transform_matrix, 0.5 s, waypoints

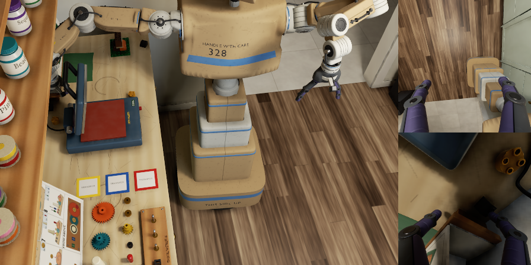R 68 -766 35, -18 -16 -97, 62 -79 1, 91, tips 0 -53 146, 0 54 146. L 351 278 273, 0 0 -100, 0 -100 0, 126, tips 0 75 146, 0 -74 147. Base. Camera 1287 -251 1356, -60 6 -80, 8 100 1
right matrix: 0.763 0.619 -0.184 0.068 0.599 -0.785 -0.155 -0.766 -0.241 0.008 -0.971 0.035; gripper: 0.091; thumb: 0.000 -0.053 0.146; index: 0.000 0.054 0.146
left matrix: 1.000 0.000 -0.002 0.351 0.000 -1.000 0.001 0.278 -0.002 -0.001 -1.000 0.273; gripper: 0.126; thumb: 0.000 0.075 0.146; index: 0.000 -0.074 0.147
base: 0.000 0.000 0.000

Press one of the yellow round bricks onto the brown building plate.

right matrix: 0.573 0.799 -0.180 0.057 0.789 -0.598 -0.142 -0.754 -0.221 -0.061 -0.973 0.038; gripper: 0.089; index: 0.000 0.052 0.146
left matrix: 1.000 0.000 -0.001 0.351 0.000 -1.000 0.001 0.278 -0.001 -0.001 -1.000 0.273
